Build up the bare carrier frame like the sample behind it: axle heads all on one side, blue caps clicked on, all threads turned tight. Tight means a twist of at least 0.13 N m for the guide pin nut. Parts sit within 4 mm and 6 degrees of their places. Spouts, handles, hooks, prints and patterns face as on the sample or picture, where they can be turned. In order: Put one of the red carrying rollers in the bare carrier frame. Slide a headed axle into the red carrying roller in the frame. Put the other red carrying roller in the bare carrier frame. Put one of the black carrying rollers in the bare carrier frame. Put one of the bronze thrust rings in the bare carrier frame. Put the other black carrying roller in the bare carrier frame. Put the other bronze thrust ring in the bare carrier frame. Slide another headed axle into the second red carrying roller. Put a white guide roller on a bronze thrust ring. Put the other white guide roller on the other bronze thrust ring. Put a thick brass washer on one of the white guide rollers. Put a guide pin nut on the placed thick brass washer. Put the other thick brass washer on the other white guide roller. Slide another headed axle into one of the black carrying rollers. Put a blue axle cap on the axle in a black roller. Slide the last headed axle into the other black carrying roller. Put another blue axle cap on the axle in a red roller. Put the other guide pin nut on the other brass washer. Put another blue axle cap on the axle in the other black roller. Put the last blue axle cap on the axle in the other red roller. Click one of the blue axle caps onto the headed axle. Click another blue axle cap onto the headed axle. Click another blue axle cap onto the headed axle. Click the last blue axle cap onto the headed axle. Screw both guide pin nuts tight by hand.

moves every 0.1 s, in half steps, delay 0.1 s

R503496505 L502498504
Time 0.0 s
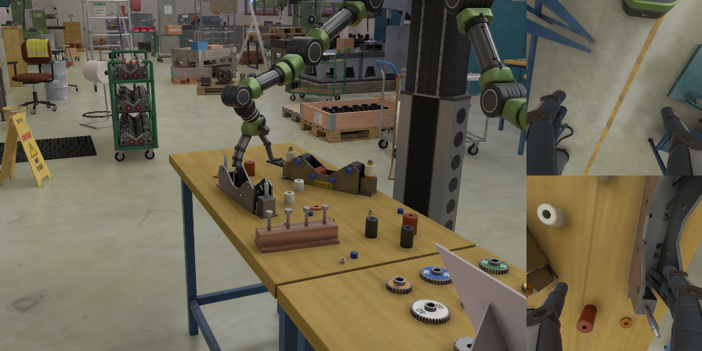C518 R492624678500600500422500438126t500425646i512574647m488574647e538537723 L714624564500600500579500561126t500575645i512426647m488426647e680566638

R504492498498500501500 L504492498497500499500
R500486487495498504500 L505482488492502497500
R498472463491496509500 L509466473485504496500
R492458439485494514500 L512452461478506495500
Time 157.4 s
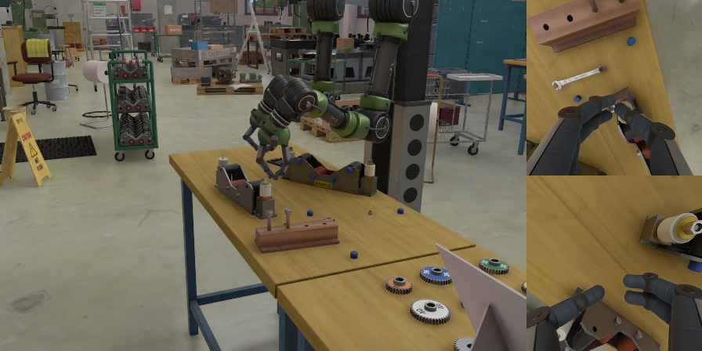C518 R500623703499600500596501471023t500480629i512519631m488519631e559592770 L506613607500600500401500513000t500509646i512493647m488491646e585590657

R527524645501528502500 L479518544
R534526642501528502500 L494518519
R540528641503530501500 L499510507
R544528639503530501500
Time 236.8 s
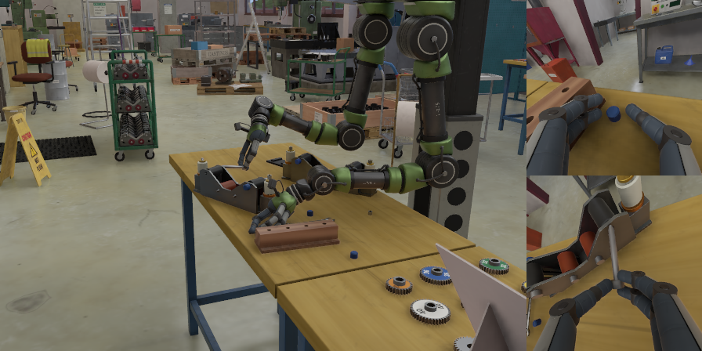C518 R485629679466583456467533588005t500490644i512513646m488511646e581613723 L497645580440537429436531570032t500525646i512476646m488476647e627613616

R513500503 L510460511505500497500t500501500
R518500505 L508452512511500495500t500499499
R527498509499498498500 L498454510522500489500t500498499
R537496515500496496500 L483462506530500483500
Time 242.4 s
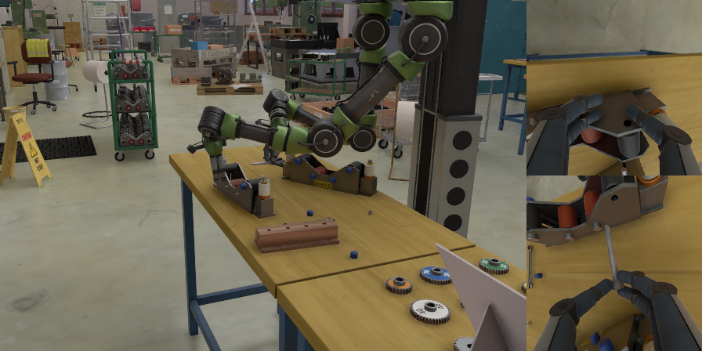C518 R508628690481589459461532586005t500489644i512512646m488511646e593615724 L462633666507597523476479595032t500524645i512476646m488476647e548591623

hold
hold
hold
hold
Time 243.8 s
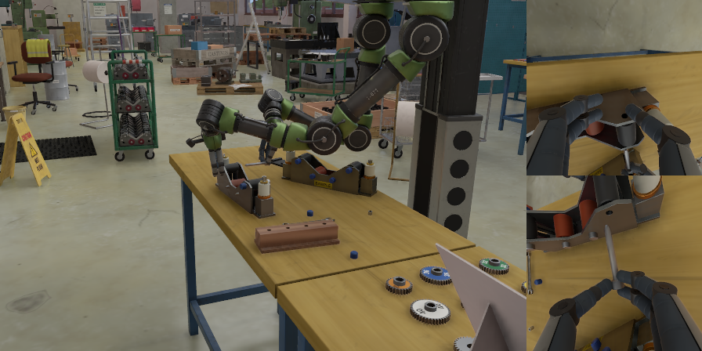C518 R503628689483590460464532588005t500489644i512512646m488511646e587614724 L461627665507597522478480596031t500525646i512476646m488477647e546590623

R487498497501502497500 L524486413473488531500
L530492394470486535500
L537494381468486536500
L543496374467486536500
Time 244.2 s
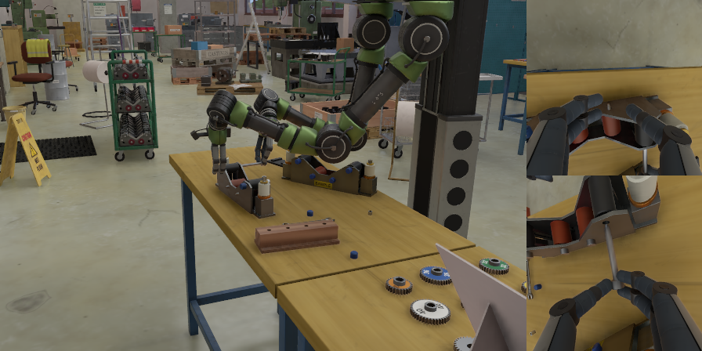C518 R500628688484591461466532589005t500489644i512512646m488511646e584614724 L463623653491599510475488596032t500525645i512476646m488476647e554597620

L548496372466484535500
L553498372466484535500
L559498371466484535500
L564500373466484535500
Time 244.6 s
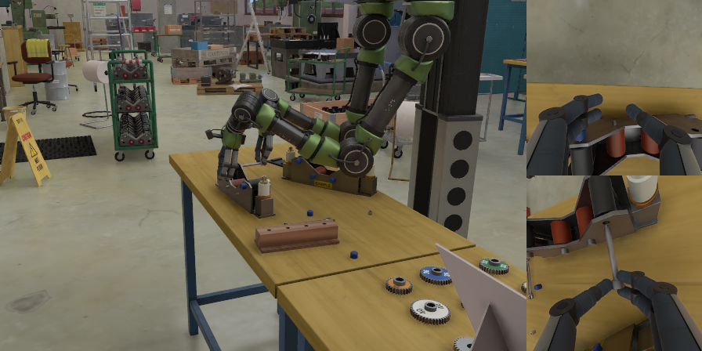C518 R500628688485591461466532589005t500489644i512512646m488511646e584614724 L470622632471595490468500595032t500525645i512476646m488476647e569606616

L571502376465484533500
L574504379465484533500
L577506384465484533500
L578510391465484533500
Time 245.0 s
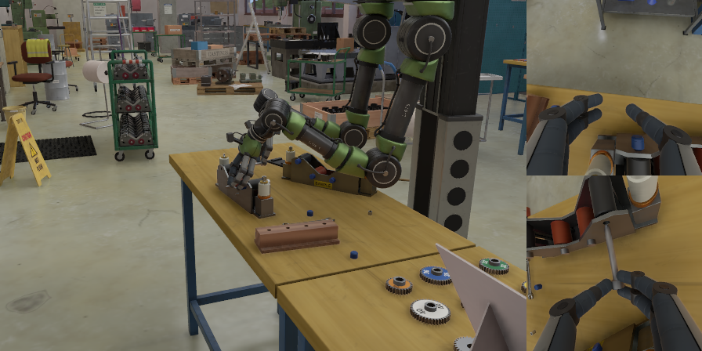C518 R500628688484591461466532589005t500489644i512512646m488511646e584614724 L480622611456584470459511591032t500525645i512476646m488476647e589612613

L579518403464484531500
L579528416461484530500
L576540433461486530500
L569550450460488528500
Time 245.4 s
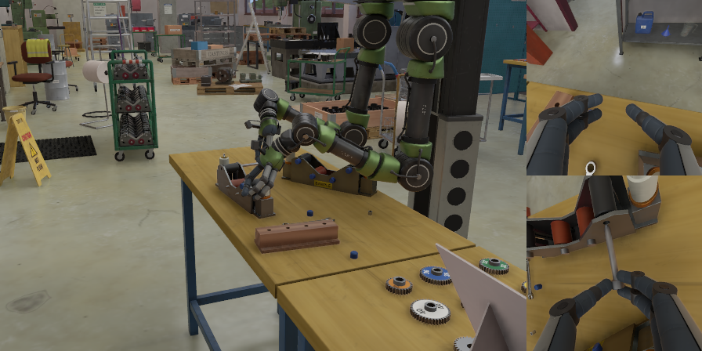C518 R500628688484591461466532589005t500489644i512512646m488511646e584614724 L492625593446568450448520583032t500525645i512476646m488476647e612615614

L553558467462490527500
L535558481465492524500
L516548492473494518500
L505536497482496513500
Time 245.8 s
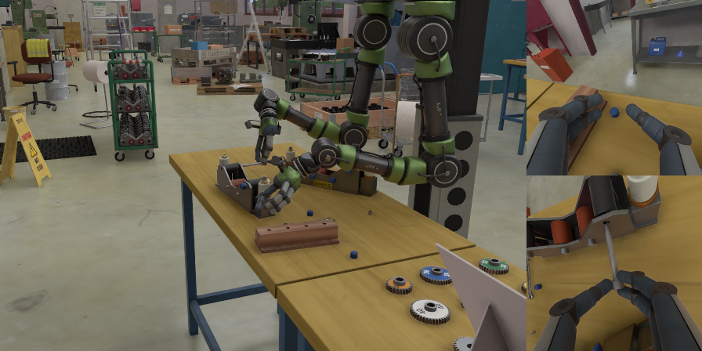C518 R500628688484591461466532589005t500489644i512512646m488511646e584614724 L502633586441546434440528575032t500525645i512476646m488476647e631612615

hold
hold
hold
hold
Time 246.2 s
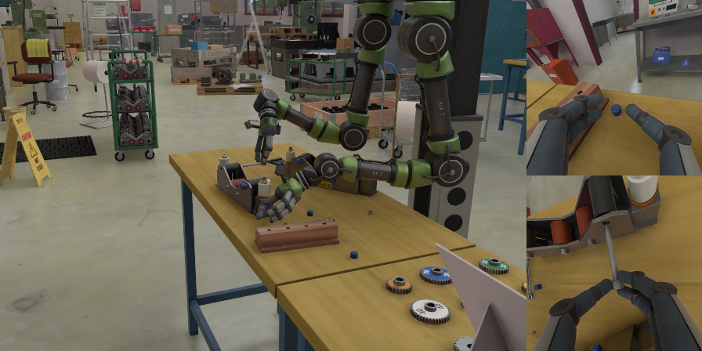C518 R500628688485591461466532589005t500489644i512512646m488511646e584614724 L502637586439538430437531571032t500525645i512476646m488476647e633612615

hold
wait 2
R496500497 L495510494
R494500496502500499500m500494498 L489522487
R488502495 L480534478
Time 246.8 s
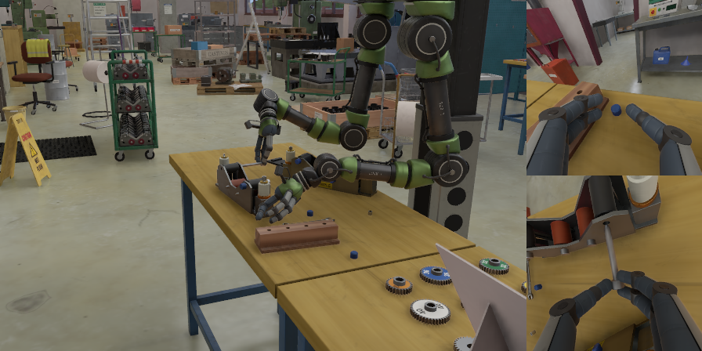C518 R500628688484591461466532589005t500489644i512512646m488511646e583614724 L502638585439538430437531571032t500525645i512476646m488476647e633612615

R488502493 L479540475497498499500
R488502493 L479536475
R488500493 L484526481
R485498492 L492516488500500500500
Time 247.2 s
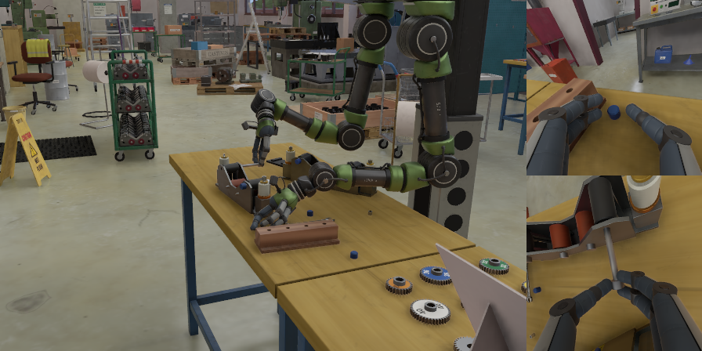C518 R498628687485591462467532589005t500489644i512511645m488511646e581613724 L498643582440537429437531571032t500525645i512476646m488476647e629613615

R485498492
R488498493
L502500499
hold
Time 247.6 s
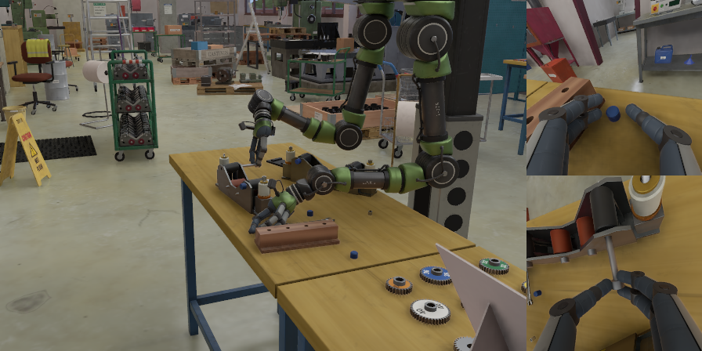C518 R495628686485591462467532589005t500489644i512511645m488511646e579613723 L497645580440537429437531571032t500525645i512476646m488476647e627613616

hold
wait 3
R494498496 Lt500501500
R485498492
R472498485
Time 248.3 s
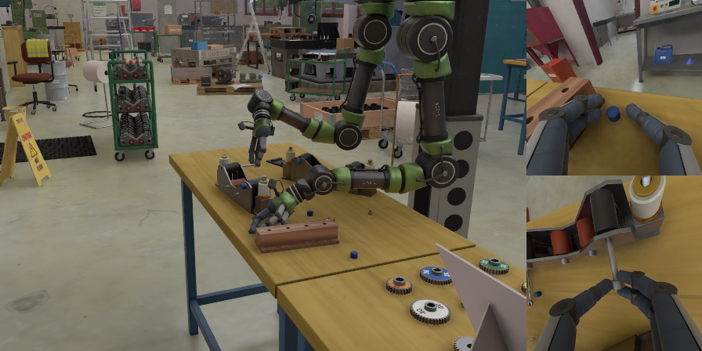C518 R494628686485591462467532589005t500489644i512511645m488511646e578613723 L497645580440537429437531571032t500525645i512476646m488476647e627613616

R464498482 Lt500501501
R463498480
R467498483
R473498486
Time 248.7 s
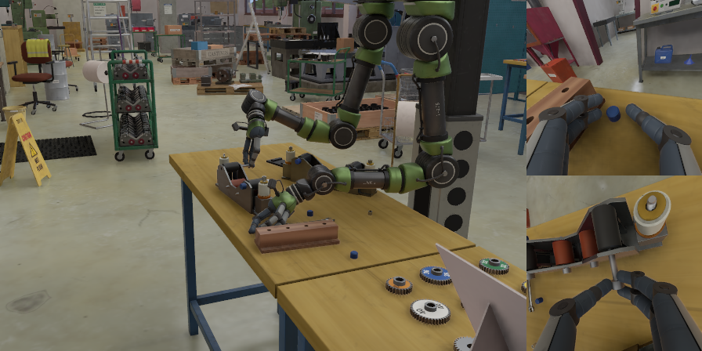C518 R489628683485591462466532589005t500489644i512511645m488511646e573612723 L497645580440537429437531571032t500525646i512476646m488476647e627613616

R482498491
R488498493
R491500495
hold
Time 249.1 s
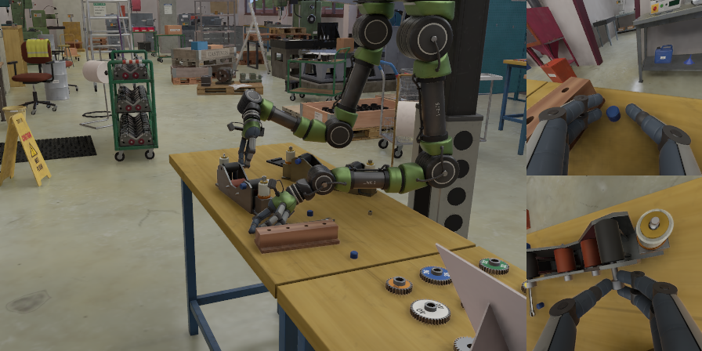C518 R486628681485591462467532589005t500489644i512511645m488511646e570611722 L497645580440537429437531571032t500525646i512476646m488476647e628613616

hold
hold
Lt500501500
hold
hold
Lt500502500
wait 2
R500500500t500505498i500493497m500497499 Lt500495500i500504500m500505500
R498500501t500499500i500499500m500499500
R497500504t500499500i500501500m500502500 Li500504500m500505500
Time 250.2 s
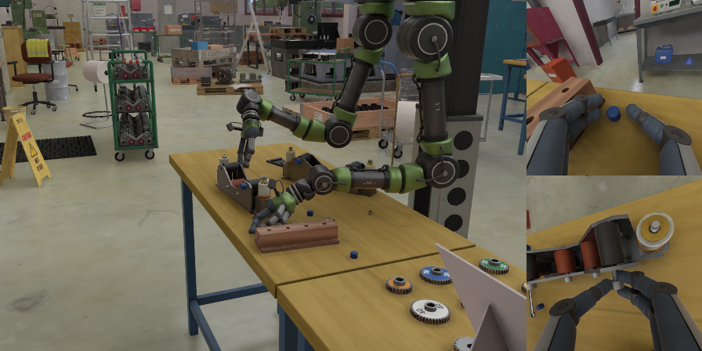C518 R485628681485591462466532589005t500489644i512511645m488511646e569611722 L497645580440537429437531571032t500525645i512476646m488476647e627613616

Rt500498500i500503500m500503500 Lt500495500i500504500m500505500
R500500504t500497500i500505500m500505500 Lt500495500i500504500m500505500
R503500505t500493500i500509500m500510500 Lt500495500i500504500m500505500
R509498509t500491500i500511501m500512501 Lt500495500i500504500m500505500
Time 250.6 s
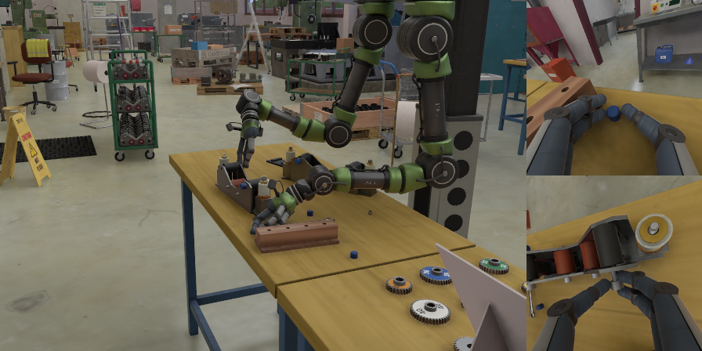C518 R485628681485591462466532589008t500486645i512512645m488511646e569611722 L497646580440537429437531571019t500518646i512481646m488483647e627613616

R519498511t500494500i500510501m500512501 Lt500497500i500504500m500502500
R527500514t500497501i500503501m500504501 Lt500501500i500504501m500500499
R530500516i500499501 L503496501i500504500
R520504522m500498500 L503488501i500505500
